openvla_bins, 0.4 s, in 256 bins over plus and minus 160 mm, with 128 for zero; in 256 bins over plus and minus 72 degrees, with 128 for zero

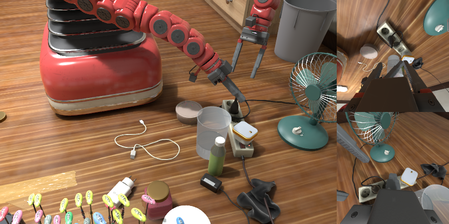R 239 -46 914, 68 69 25, -36 61 -71, 0. L 250 -136 936, -26 93 27, 84 35 -41, 61. Camera 713, 0 -76 -65

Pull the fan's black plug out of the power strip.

127 132 131 128 128 128 1 128 133 131 128 128 128 194
